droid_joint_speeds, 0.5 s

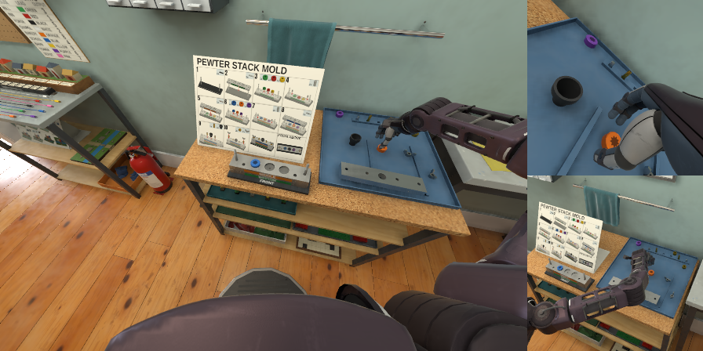R joints 101 64 -121 76 77 -39 38, 570 -438 65, -1 0 -100, 96 -27 -1, 40, tips 13 13 105, 20 65 105, 5 66 105, -8 34 56, -18 33 50. Torso joints 599. Base. Camera 123 -6 509, 57 -2 -82, -3 -100 0

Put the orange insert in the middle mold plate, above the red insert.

[-0.20, -0.07, 0.09, -0.39, 0.32, 0.14, -0.41, 0.51, 0.000, 0.000, 0.000, 0.000, 0.000, 0.000, 0.000, 0.000, 0.000, 0.000, 0.000, 0.000, 0.000, 0.000, 0.000, 0.000, 0.000, 0.000, 0.000]
